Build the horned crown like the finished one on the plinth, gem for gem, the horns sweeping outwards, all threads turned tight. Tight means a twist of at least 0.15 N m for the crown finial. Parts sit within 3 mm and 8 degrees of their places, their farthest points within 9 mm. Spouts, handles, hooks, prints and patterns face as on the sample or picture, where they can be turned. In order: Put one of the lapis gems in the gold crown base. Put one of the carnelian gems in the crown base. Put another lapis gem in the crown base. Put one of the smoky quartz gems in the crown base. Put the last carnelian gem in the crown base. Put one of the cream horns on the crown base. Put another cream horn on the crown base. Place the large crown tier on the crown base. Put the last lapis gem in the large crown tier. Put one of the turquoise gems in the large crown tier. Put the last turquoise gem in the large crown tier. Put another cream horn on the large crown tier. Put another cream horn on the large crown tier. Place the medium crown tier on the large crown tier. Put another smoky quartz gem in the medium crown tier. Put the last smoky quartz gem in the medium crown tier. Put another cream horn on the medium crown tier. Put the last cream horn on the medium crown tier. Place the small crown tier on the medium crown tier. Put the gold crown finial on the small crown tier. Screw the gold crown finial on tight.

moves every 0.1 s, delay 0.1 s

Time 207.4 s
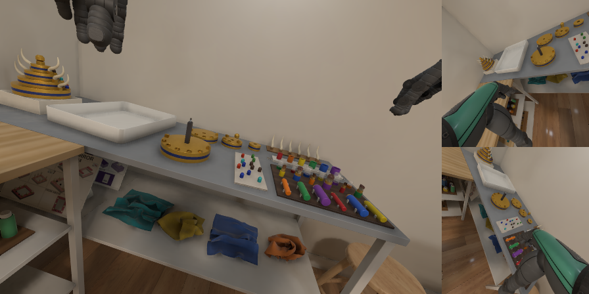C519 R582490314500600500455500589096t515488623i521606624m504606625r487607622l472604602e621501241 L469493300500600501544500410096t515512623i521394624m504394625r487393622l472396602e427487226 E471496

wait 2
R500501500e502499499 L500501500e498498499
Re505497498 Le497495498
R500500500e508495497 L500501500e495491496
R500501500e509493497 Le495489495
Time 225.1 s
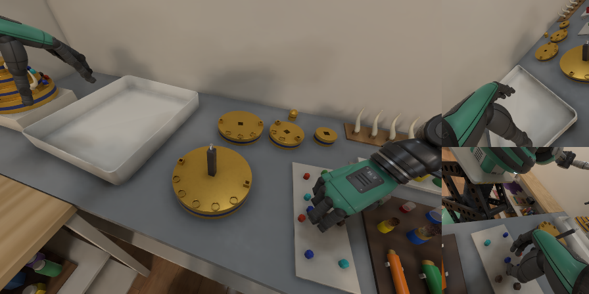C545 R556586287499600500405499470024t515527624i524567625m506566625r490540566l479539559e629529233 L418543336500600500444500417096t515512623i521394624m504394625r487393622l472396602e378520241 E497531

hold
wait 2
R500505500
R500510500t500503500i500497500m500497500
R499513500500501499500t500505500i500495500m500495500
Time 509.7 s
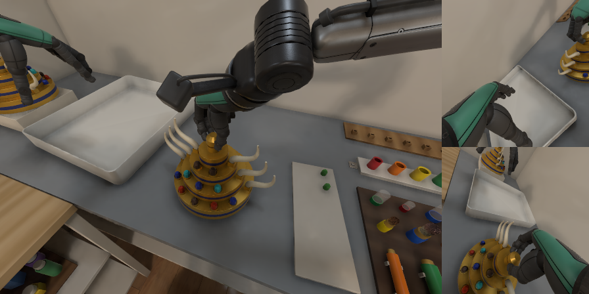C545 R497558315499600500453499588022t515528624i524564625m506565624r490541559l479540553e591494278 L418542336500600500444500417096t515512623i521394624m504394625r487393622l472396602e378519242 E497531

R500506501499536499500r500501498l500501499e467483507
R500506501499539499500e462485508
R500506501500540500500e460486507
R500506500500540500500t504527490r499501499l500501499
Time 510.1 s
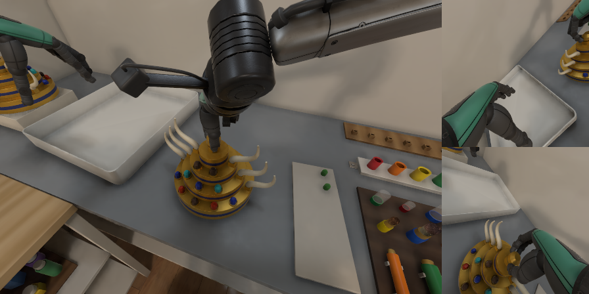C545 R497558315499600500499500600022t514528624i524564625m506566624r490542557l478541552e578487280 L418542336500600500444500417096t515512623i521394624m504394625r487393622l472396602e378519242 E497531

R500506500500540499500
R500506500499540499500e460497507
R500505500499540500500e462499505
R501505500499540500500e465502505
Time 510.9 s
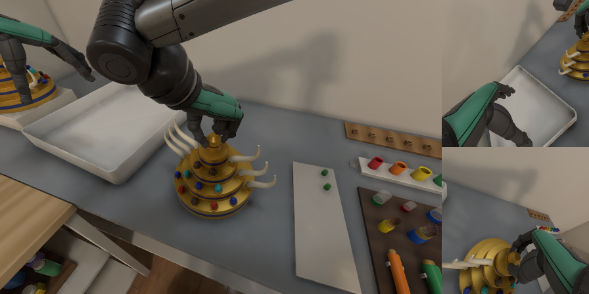C546 R497558315499600500589500546022t514529623i524564625m506566624r490542556l478542551e552487283 L418542335500600500444500417096t515512623i521394624m504394625r487393622l472396602e378519241 E497531

R501505498499539500500t506526490i498487496m500487495r500501500e478507503
R500505498499539500500e481508503
R500505498499537500500t505520493i498490497m500490496e484508503
R500503498499525500500t502507498i499497499m499496499r500499500e491507503
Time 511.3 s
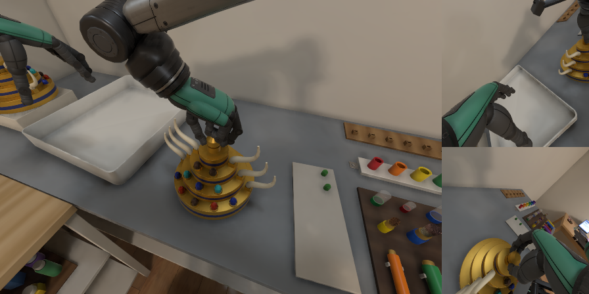C545 R497559315499600500600501501022t513529623i524564625m507567624r490543556l478542551e546489284 L418542336500600500444500417096t515512623i521394624m504394625r487393622l472396602e378519241 E497531

R500501498499511500500t501500500i500501500m499500500
Rt502499500i500502500m499501500
R499500497t502499500i500503500m500502500
R500499498t502498500i499502500m500502500
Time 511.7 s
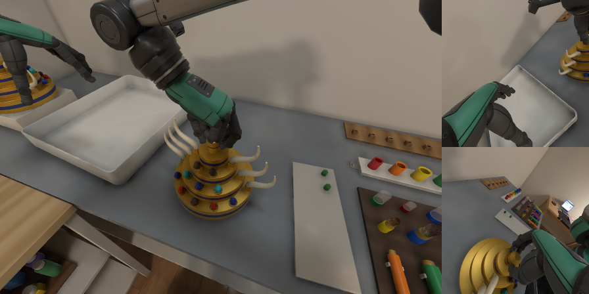C545 R497559315499600500598501479026t512527623i525566625m506568625r490542556l478542551e544491284 L418542336500600500444500417096t515512623i521394624m504394625r487393622l472396602e378519241 E497531

R500498499t501497500i499503500m500503500
Rm500501500
R500498500500497500500i500501500
R500499500500478500500t501498500i500501500r500498502l500499501
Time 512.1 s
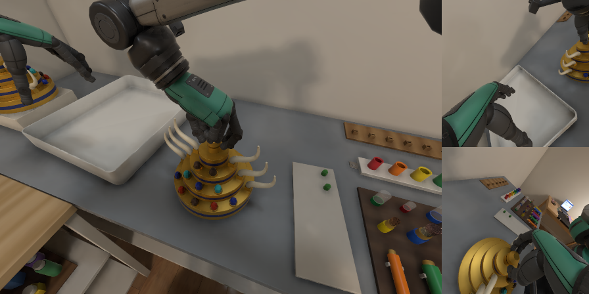C545 R497558315499600499598501479031t513524623i524569625m506571625r490542556l478542551e544490284 L418542336500600500444500417096t515512623i521394624m504394625r487393622l472396602e378519241 E497531

R500499500501456500500t501499501r500499506l501498505
R500499499501444500500t501499501i500501501m500501501r500500505l500498504
R500499499500442500500r500500504l501498504
R500500500500442500500i500501500r500500502l500499504e537489493
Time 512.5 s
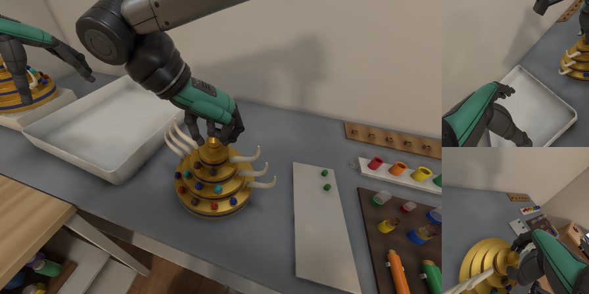C545 R497558315499600500596501528033t514523624i524570625m506571625r490541561l478540555e550487283 L418542336500600500444500417096t515512623i521394624m504394625r487393622l472396602e378519241 E497531

R500500500500442500500r500500502l501500504
R500499500500442500500r500500502
R501499499500442500500r500500502e555506493
R501500500500441500500r500500502
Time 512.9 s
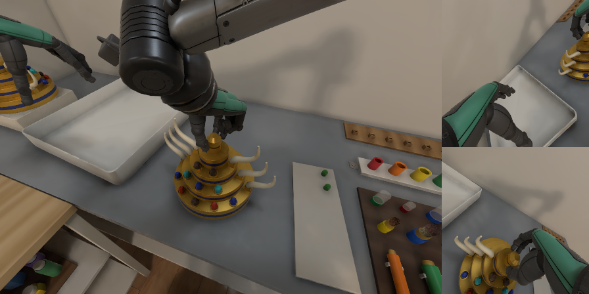C545 R497558315500600499536501593034t514523624i524571625m506571626r490541564l479539559e572486280 L418542336500600500444500417096t515512623i521394624m504394625r487393622l472396602e378519241 E497531

R501500500501442500500t501502500i500498500m500497499r500499502e556519491
R501501500500443501500t501505500i500496500m500495499
R501501500500446501500m500495500
R501500501500464501500t500504500i500496500m500496500e527520495
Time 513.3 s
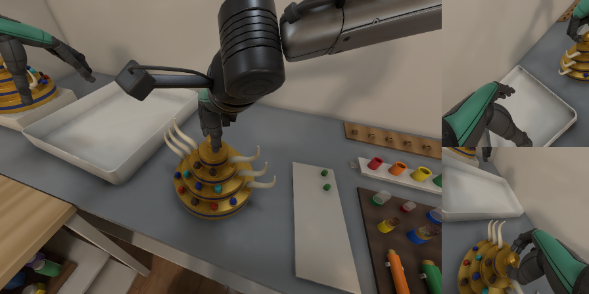C545 R497558315500600500457500590028t515525624i524569625m506568625r490540566l479539559e593495277 L418542336500600500444500417096t515512623i521394624m504394625r487393622l472396602e378519241 E497531

R501500501500485501500t500508498i499498499m500497499r500500499
Rt501519494i499493498m500493497r500500497l500500498
Rt501525491i498490497m500490495
Rt501523492i499492498m500491496r500500497l501500497
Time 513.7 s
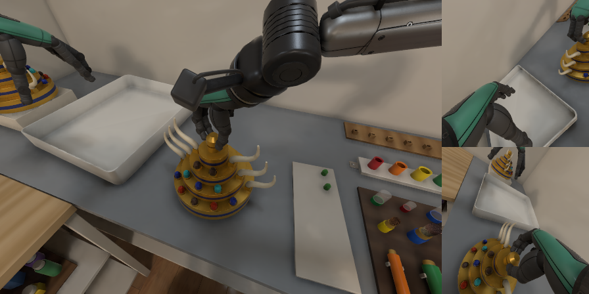C545 R497558315499600500437499578023t516528624i523565624m506566625r490540564l479539558e596497276 L418542335500600500444500417096t515512623i521394624m504394625r487393622l472396602e378519241 E497531

R500500501t501526490i499490497m500489495r500500497
R499502501m500488495r500500497l501501498
R499504501500503499500t501526490r500500497l500500498
R499506501500509499500r500500497l500500498
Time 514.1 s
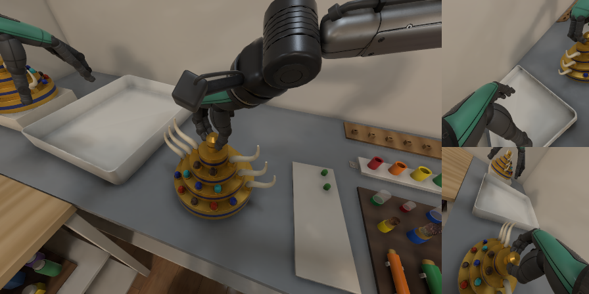C545 R497558315499600500438499579022t516529624i524565624m506566624r490540561l479540555e595497277 L418542335500600500444500417096t515512623i521394624m504394625r487393622l472396602e378519241 E497531

R499507501499515500500l500500498
R500506502499520500500r500501498l500501498
R500506502499526500500
R500506502499534500500t506527490r500501498l500501498e471483506
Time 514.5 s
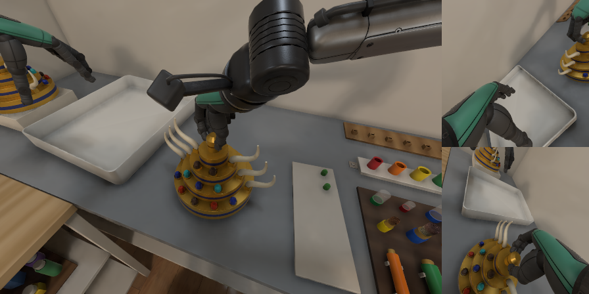C545 R497558315499600501459499591022t511529623i524563624m507567624r490540558l479541553e591494278 L418542336500600500444500417096t515512623i521394624m504394625r487393622l472396602e378519242 E497531

R501506502499534500500
R502505502499527499500t512527490i498493498m498486495r499501499l500501499
R500500501500494500500
Rt515527490m498485494r499502499
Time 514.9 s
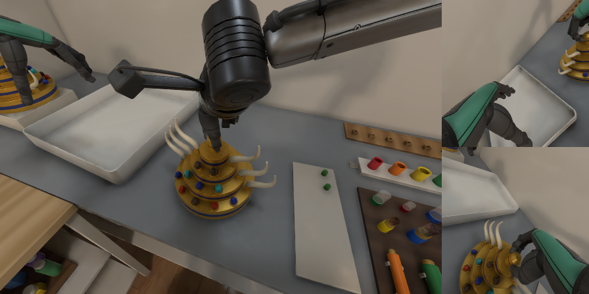C545 R497558315499600500484499599021t508529623i524562624m506568624r490541557l478542551e585490279 L418542336500600500444501417096t515512623i521394624m504394625r487393622l472396602e378519241 E497531

hold
R500501501
hold
R500501502500501500500t509519494i498494498m500490496
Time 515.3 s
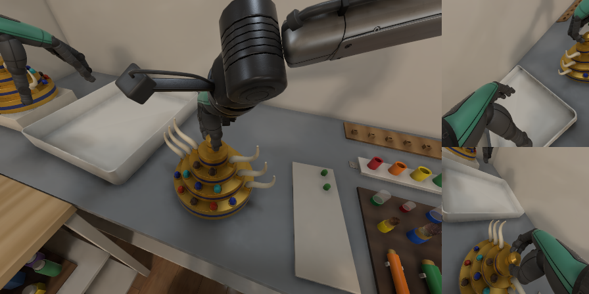C545 R496558314499600501475499597022t511529623i524564624m505567624r490542556l478542551e587491279 L418542336500600500444500417096t515512623i521394624m504394625r487393622l472396602e378519241 E497531

R501500503500496500500t503506499i500498500m500497499e504500498
R502500503500491500500t500499500i500501500m500501500e508501496
Rt500499500i500502500m500502500
R501500502500498500500t500499500i500503500m500503500
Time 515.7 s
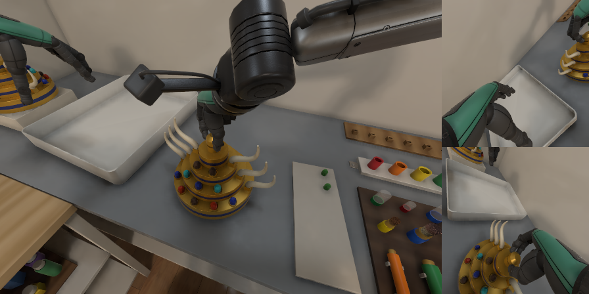C545 R497558315498600501466499594026t512526624i524565624m505568624r490542556l478542551e589492277 L418542336500600500444500417096t515512623i521394624m504394625r487393622l472396602e378519241 E497531

Rt500499499i500503500m500503500
Rt499499499
Rt499499499i500501500m500499500
Rm500499500
hold
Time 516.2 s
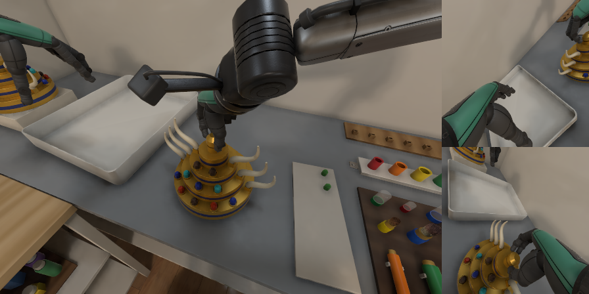C545 R497558315498600501467499594031t511523623i524568624m505570624r490542556l478542551e589492277 L418542335500600500444500417096t515512623i521394624m504394625r487393622l472396602e378519241 E497531

hold
R500492500499500500500
R500482500
R501469501t501499501r500499501l500499501
R505462503t502499501i500501500r500498502
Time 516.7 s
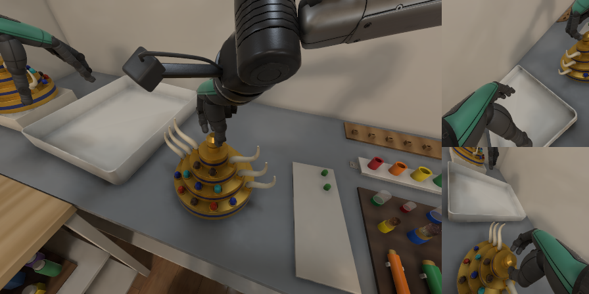C545 R497554315498600500467499594031t511523623i524568624m505570624r490542556l478542551e589491277 L418542335500600500444500417096t515512623i521394624m504394625r487393622l472396602e378519241 E497531

R519467513t503499501i500502500m501501500r500498506l500500503
R533480523500501500500i500503501m501501501l500499504e523507488
R542495529t502500501e527513488
R545502531m500501501r500500502l501498504e526516489
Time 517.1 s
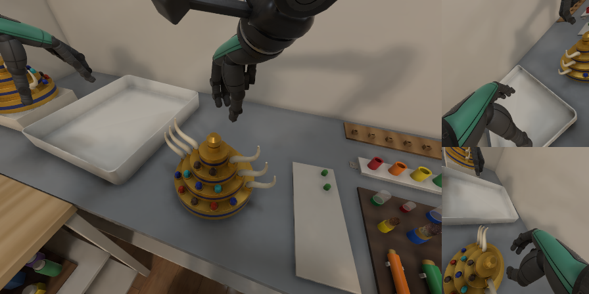C545 R508543323498600500468499595034t514522624i524571625m506571625r490540562l478540555e598492271 L418542336500600500444500417096t515512623i521394624m504394625r487393622l472396602e378519241 E497531

R545506531500501499500r500500502
R545506530t501500500l501499503
R541506528r500500502
R538505525500500499500r500500502
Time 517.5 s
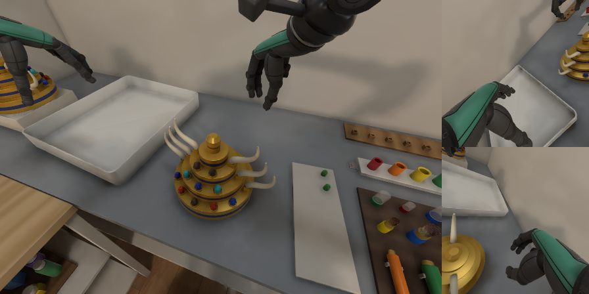C545 R525545336499600500468499595034t515522624i524571625m506571626r490540564l479539559e607500268 L418543336500600500444500417096t515512623i521394624m504394625r487393622l472396602e378519241 E497531

R533505522
R530506520r500500501e508507494
R529511520500500500500
R529516519
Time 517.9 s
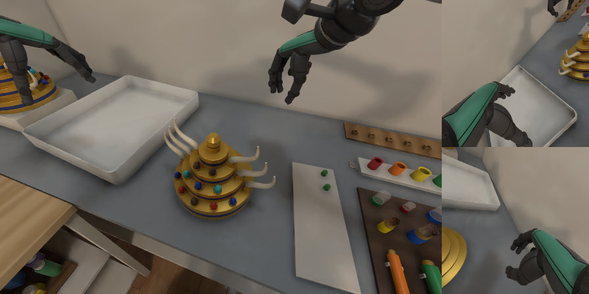C545 R538548345499600500468500595034t515522624i524571625m506571626r490540566l479539559e611504266 L418542335500600500444500417096t515512623i521394624m504394625r487393622l472396602e378519241 E497531

R521520514
R511519506
R502511501
hold
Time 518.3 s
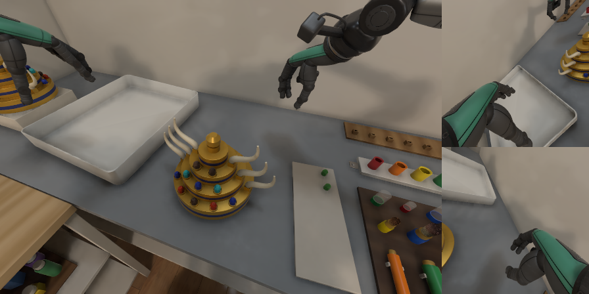C545 R544554348499600500468500595034t515522624i524571625m506571626r490540566l479539559e613508265 L418542335500600500444500417096t515512623i521394624m504394625r487393622l472396602e378519241 E497531

hold
hold
R500500500
hold
